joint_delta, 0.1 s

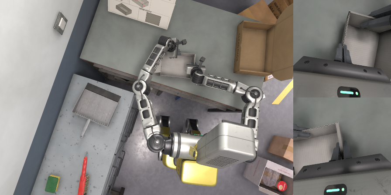R joints 86 9 -100 88 -130 76 86, 539 19 42, 59 -2 -81, 1 -100 4, 9. L joints 75 25 -69 51 -81 78 -69, 597 121 53, 3 -53 -85, -100 -1 -3, 2. Torso joints 395. Base. Camera 197 297 1256, 7 0 -100, 11 -99 1

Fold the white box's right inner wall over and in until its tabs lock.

R493518504512495483505491 L495497499495499495498498 B500500500
